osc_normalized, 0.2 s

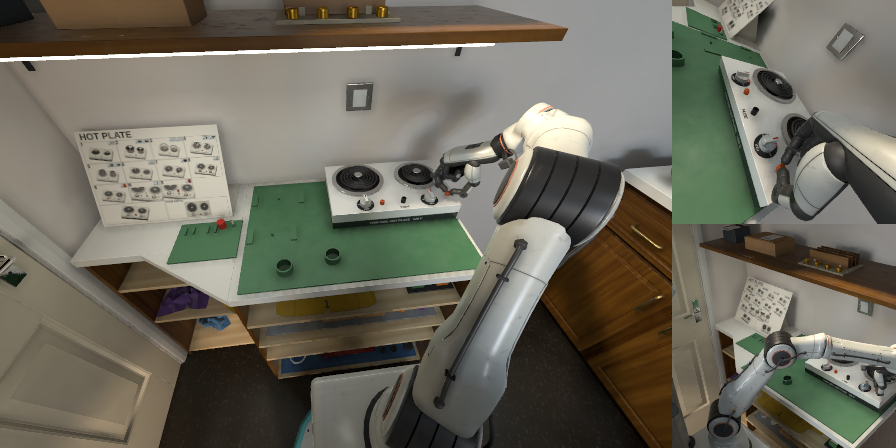R 629 -292 101, 0 0 -100, 76 65 0, 0, tips 24 51 155, 26 80 157, 10 63 92, -15 60 82, -31 58 74. Base. Head -7 46. Camera 22 145 631, 69 -8 -72, -12 -99 0

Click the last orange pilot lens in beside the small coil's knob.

[0.003, -0.004, -0.032, -0.009, -0.018, -0.014, 1.00, 0.000, 0.000, 0.000, 0.000, 0.000, 0.000, 0.000, 0.000, 0.000, 0.000, 0.000, 0.000, 0.000, 0.000, 0.000, 0.000, 0.000, 0.000, 0.000, 0.000]
